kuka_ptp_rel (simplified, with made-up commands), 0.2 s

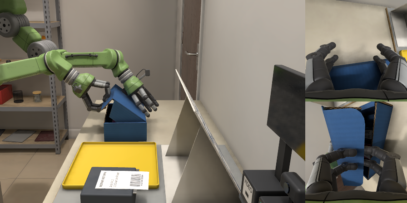R joints -44 -46 55 86 -20 -68 -108, 458 -17 117, 80 2 -60, -60 -1 -80, 9, tips 18 -5 120, 18 19 134, -18 19 134, -18 -4 119. L joints -17 -12 50 56 17 -62 121, 622 34 76, 63 -19 -75, -11 -98 16, 100, tips 18 58 146, 18 -58 147, -18 -57 147, -18 57 147. Torso joints 767. Base. Camera 582 -1134 456, 4 96 -29, 100 -3 1

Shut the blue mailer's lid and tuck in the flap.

R: PTP_REL {A1 0.86, A2 -0.24, A3 1.43, A4 -0.01, A5 3.83, A6 -2.19, A7 -1.97}
R: GRIP(21.9)
R: SET_thumb({thumb_x 0.0, thumb_y -6.2, thumb_z 3.7})
R: SET_index({index_x 0.0, index_y 0.7, index_z -1.2})
R: SET_middle({middle_x 0.0, middle_y -0.2, middle_z -1.3})
R: SET_ring({ring_x 0.0, ring_y -6.2, ring_z 3.0})
L: PTP_REL {A1 -0.06, A2 -0.26, A3 0.14, A4 0.24, A5 -0.06, A6 -0.06, A7 0.10}
L: GRIP(100.5)
